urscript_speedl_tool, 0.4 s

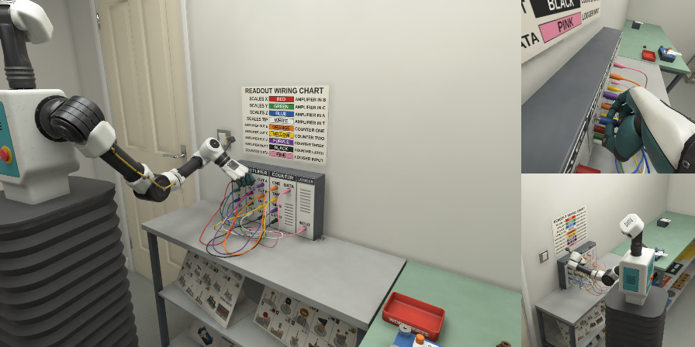R -61 415 1273, 32 88 35, 74 0 -67, 1, tips 14 36 105, 18 58 108, 6 45 63, -10 43 56, -22 42 51. Base. Camera 595, -1 28 96, 100 2 0

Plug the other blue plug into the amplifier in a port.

speedl(in_tool([0.013, 0.000, 0.008, 0.00, 0.00, 0.00]), a=5)
rq_move(255)
set_thumb([0.000, 0.000, 0.000])
set_index([0.000, 0.000, 0.000])
set_middle([0.000, 0.000, 0.000])
set_ring([0.000, 0.000, 0.000])
set_little([0.000, 0.000, 0.000])
set_base([-0.001, 0.000, 0.000])
